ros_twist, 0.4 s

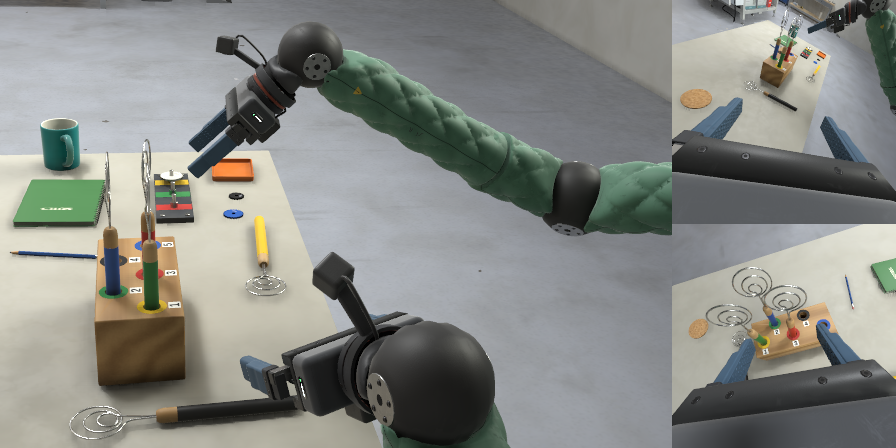R 955 180 299, 51 51 -69, 72 -69 2, 86. L 517 458 304, 83 -40 -40, -38 -92 13, 110. Camera 82 1008 750, 55 -72 -42, -78 -62 5

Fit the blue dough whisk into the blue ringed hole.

right_twist: {linear: {x: 0.009, y: 0.048, z: 0.127}, angular: {x: -0.20, y: 0.20, z: 0.09}}
right_gripper: {position: 0.086}
left_twist: {linear: {x: 0.000, y: 0.000, z: 0.000}, angular: {x: 0.00, y: 0.00, z: 0.00}}
left_gripper: {position: 0.110}
